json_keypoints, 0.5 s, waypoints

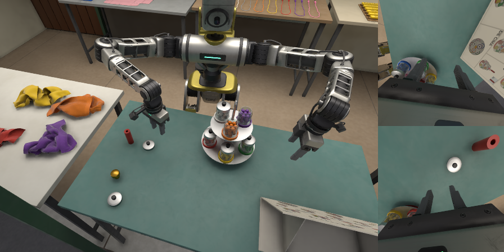R 429 -187 148, 0 0 -100, -52 -85 0, 41. L 480 337 202, -1 -17 -99, 100 -3 -1, 68. Base. Camera 967 53 832, -64 -13 -76, -18 98 -2
{"right": {"points": [428.7, -187.4, 268.1, 444.6, -160.7, 148.2, 412.8, -213.0, 148.0]}, "left": {"points": [481.1, 357.6, 320.4, 523.6, 335.7, 201.8, 435.6, 338.3, 202.5]}, "base": [0.0, 0.0, 0.000]}

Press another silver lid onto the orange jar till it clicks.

{"right": {"points": [426.9, -253.7, 172.0, 442.9, -227.4, 52.0, 411.1, -279.6, 51.9]}, "left": {"points": [481.2, 357.5, 320.4, 523.7, 335.7, 201.8, 435.7, 338.4, 202.5]}, "base": [-0.2, 0.0, 0.000]}
